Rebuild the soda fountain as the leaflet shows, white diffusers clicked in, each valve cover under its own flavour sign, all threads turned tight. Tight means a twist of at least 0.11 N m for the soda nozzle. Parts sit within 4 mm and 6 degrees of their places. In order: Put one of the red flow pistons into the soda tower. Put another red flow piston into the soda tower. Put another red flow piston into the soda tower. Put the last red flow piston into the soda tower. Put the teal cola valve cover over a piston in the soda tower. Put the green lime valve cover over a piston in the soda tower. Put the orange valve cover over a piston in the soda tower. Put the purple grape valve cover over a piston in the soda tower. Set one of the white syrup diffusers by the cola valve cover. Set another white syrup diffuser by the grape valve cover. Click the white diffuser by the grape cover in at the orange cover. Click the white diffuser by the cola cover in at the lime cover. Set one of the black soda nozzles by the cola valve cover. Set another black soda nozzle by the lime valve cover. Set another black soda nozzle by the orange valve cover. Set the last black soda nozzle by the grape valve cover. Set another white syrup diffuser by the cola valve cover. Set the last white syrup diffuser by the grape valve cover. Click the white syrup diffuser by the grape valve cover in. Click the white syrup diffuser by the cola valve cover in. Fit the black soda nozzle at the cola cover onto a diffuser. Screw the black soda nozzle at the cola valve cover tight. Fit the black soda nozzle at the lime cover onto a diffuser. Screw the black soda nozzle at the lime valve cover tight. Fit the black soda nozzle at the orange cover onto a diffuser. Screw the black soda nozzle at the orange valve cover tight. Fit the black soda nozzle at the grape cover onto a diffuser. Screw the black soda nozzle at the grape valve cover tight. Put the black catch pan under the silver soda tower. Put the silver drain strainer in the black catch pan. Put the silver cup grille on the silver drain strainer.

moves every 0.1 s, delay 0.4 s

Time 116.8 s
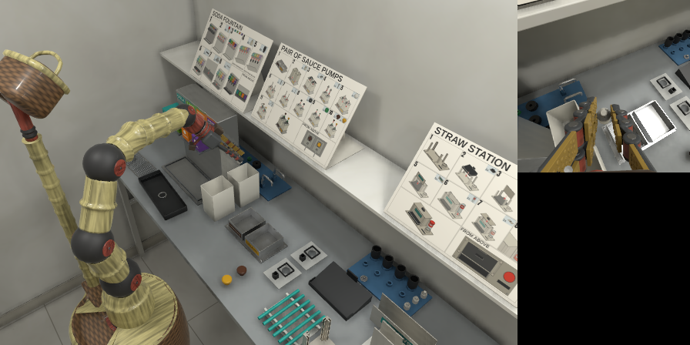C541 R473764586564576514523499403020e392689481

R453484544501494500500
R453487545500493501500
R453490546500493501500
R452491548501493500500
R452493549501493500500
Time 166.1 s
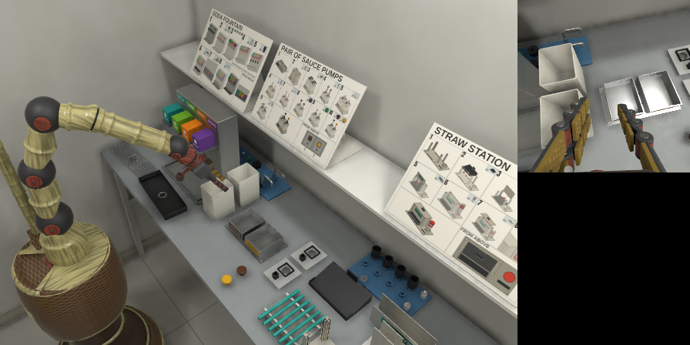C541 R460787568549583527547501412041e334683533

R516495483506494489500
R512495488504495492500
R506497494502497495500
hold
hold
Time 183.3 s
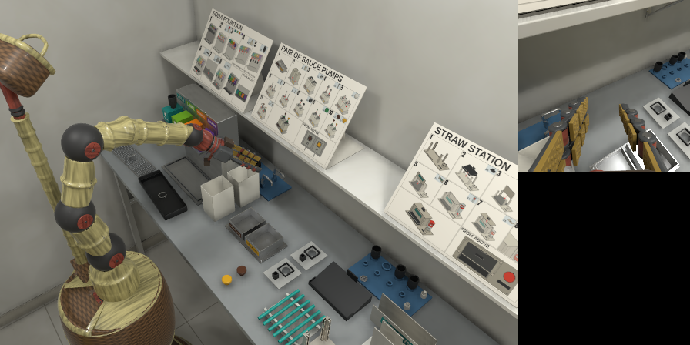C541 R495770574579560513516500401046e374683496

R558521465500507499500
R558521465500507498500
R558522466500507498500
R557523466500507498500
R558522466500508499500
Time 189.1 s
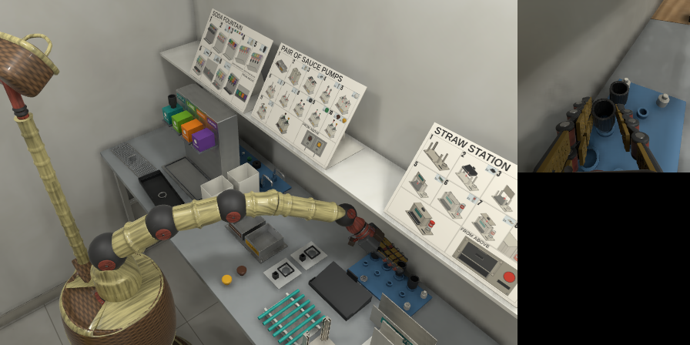C541 R622825501573561470461501408034e471755505

R445472530500493501500
R443472530500493501500
R443471532500493501500
R443472532500493501500
R443472532500493501500
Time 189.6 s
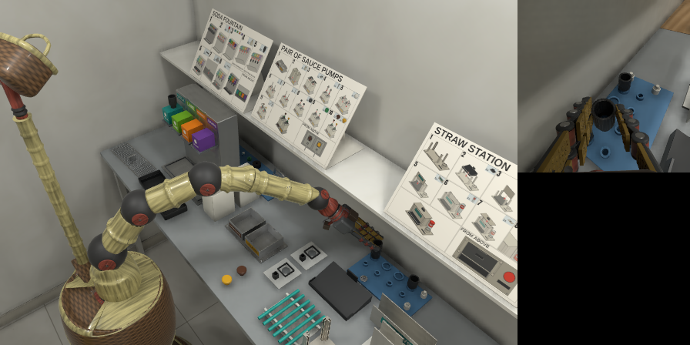C541 R598810514577560479474501404034e453727507

R443474532500493501500
R443473532500493501500
R444474533500493501500
R444473533500493501500
R444474533500493501500
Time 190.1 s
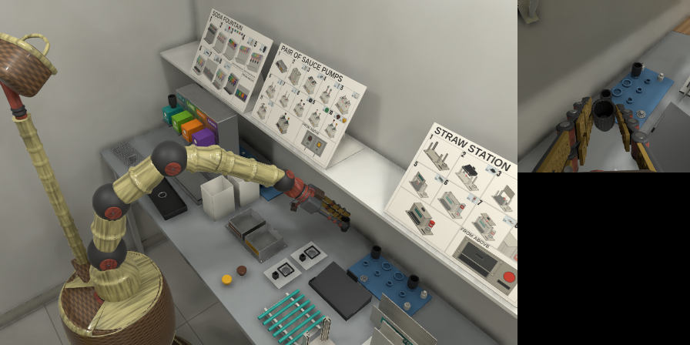C541 R569796531579560489486501401034e429707508

R444474534500493501500
R444474534500493501500
R444474534500493501500
R444475534500493501500
R444476535500493501500
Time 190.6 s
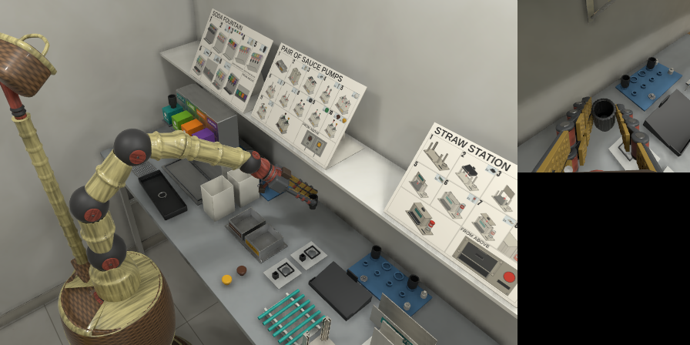C541 R541783548580560499499500400034e404695506

R445475535500492501500
R445475535500492501500
R445476535500492501500
R445476535500493501500
R445476536500493501500
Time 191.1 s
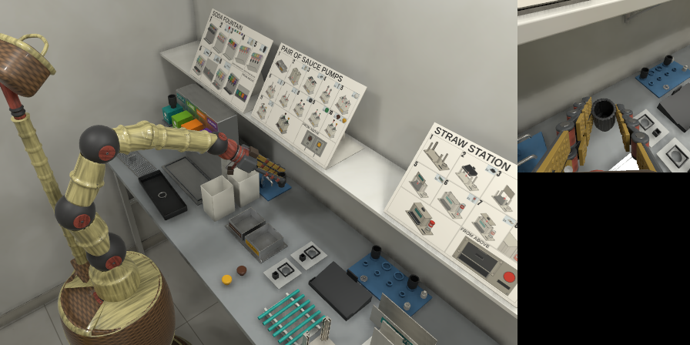C541 R512771565579560509511500401034e384688501

R445476536500492501500
R446477536500492501500
R447477536500492501500
R448480537500493501500
R450481538500493501500
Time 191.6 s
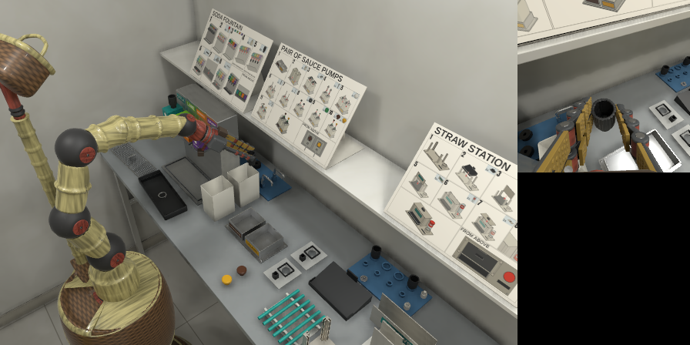C541 R483760584577561519524500403034e371685493

R452483539501493501500
R453484541501492501500
R454486544500492500500
R455489547500492500500
R456492551500492501500
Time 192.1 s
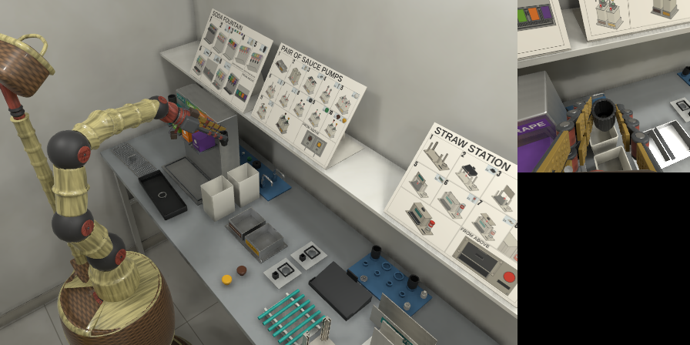C541 R457750602574561528536500407034e367683489

R456494554500492501500
R457495555500492500500
R457497555501491500500
R461500550501491500500
R465503544501492500500
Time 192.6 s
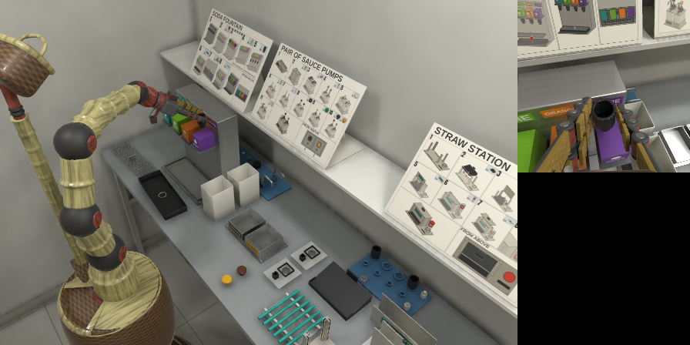C541 R434745626570562537547500412034e369683497

R476508531501494500500
R486512518501496500500
R495510506
hold
hold
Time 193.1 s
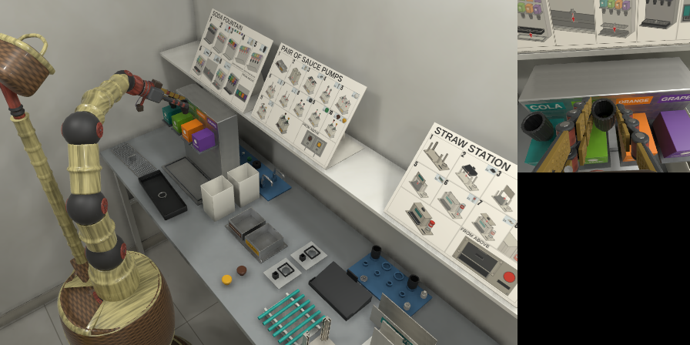C541 R414746652564562546558499419034e368686515

Re500490506
hold
R501499498
R502499497
R502499497
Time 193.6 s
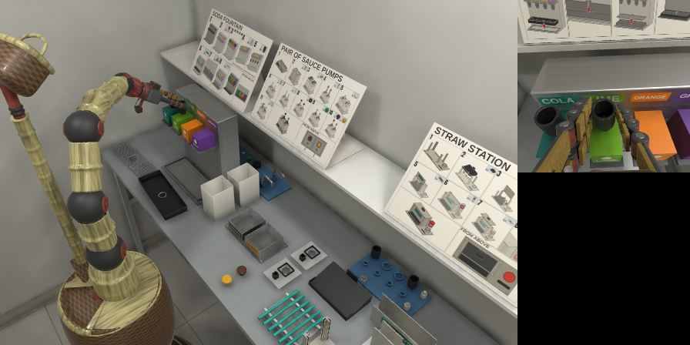C541 R412749655563561548560500420034e367687519

hold
hold
hold
R499500498500500501500
R498503498500500502500
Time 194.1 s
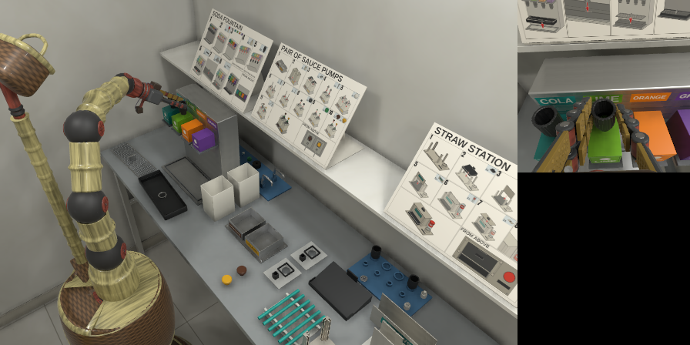C541 R413750655563561548560500420034e368687519

R498504498500500502500
R499503498
hold
hold
R500499498499500500511
hold
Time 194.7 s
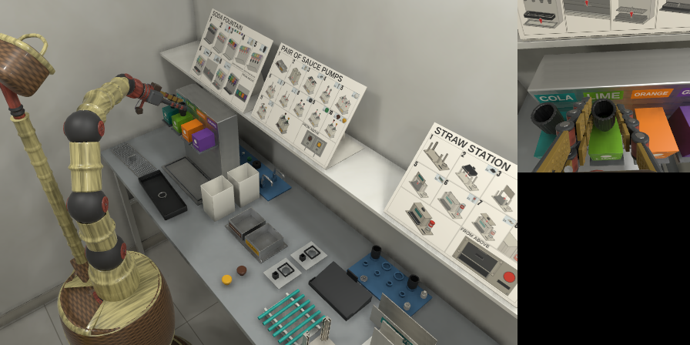C541 R412752655562563547560501420034e368687519

hold
hold
hold
hold
R499495498
R499483498
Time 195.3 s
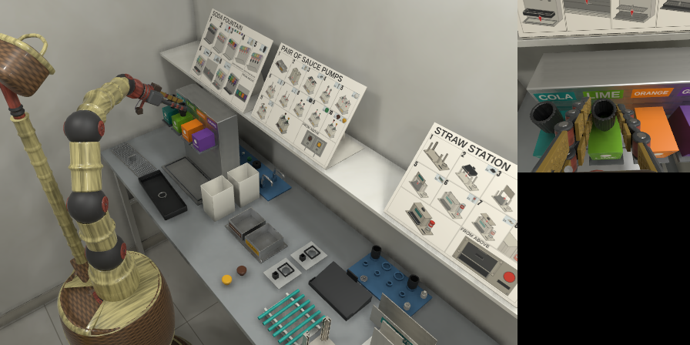C541 R412752655562563547560500420039e368688520

R501469497
R509466488501500501500
R519473477
R532484462500499502500
R541492452500499502500
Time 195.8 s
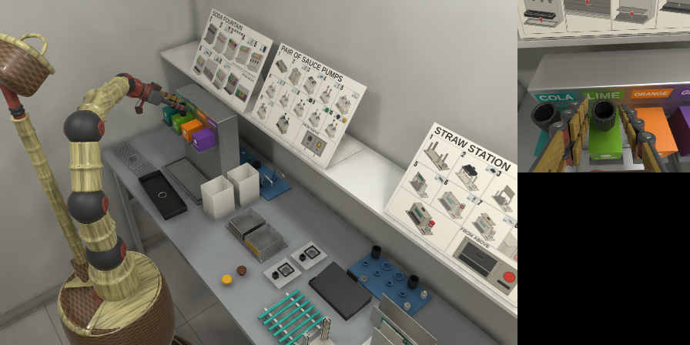C541 R412750655562563547560500420045e368687519

R546500446500500502500
R546504446500500502500
R545507449
R545509450499500501500
R545511452498500501500
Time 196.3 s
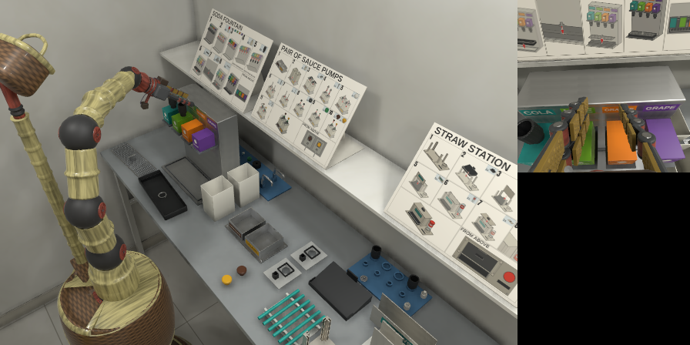C541 R424740642560564548561502421045e369683505

R546511453
R547514456499501501500
R548517458499501502500
R550521460498501502500
R552524461498501501503
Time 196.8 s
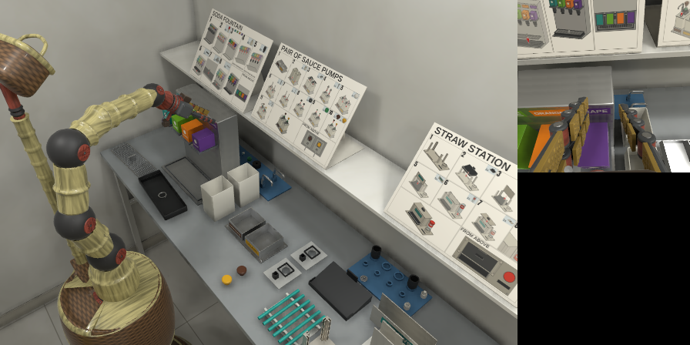C541 R447744616557566548562503422045e367682488

R554526462498501501503
R554527462498501501503
R555527463498500501503
R555527464498500500500
R555527465498501500500
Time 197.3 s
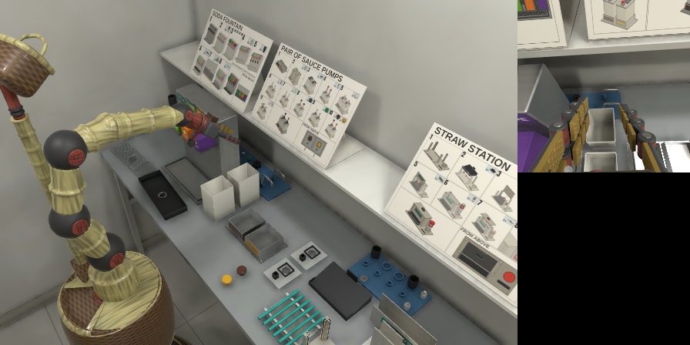C541 R473754596555569547562504422045e367682488

R555527466498501500500
R555527466498501501500
R556527467
R556528468498500500500
R556528469498500500500
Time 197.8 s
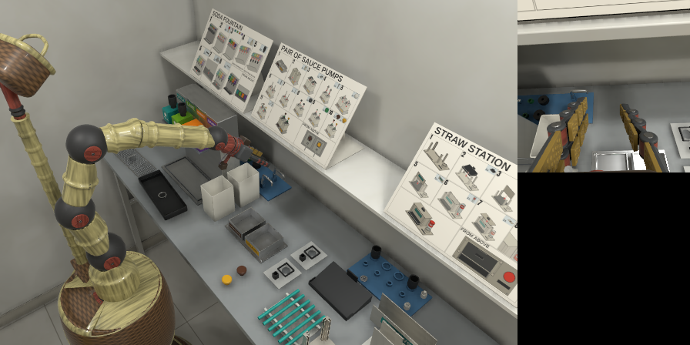C541 R501768578554571545562503421048e380684496

R556527469
R556526470499501500500
R556527470
R556527471499500500500
R556527472499500500500
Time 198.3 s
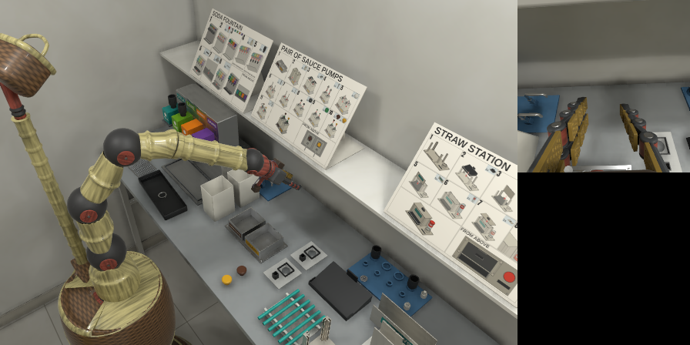C541 R530783561553573543562502421048e402691500

R556526472499501500500
R556527473499501500500
R556526473499500500500
R556526474499500500500
R556526474
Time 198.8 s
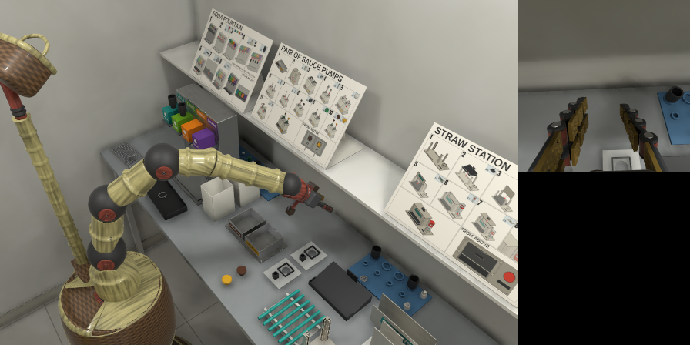C541 R560797545552575542561502421048e428705499

R553525476499500499500
R548523477498501499500
R537516484
R524511490
R511504496500500499500
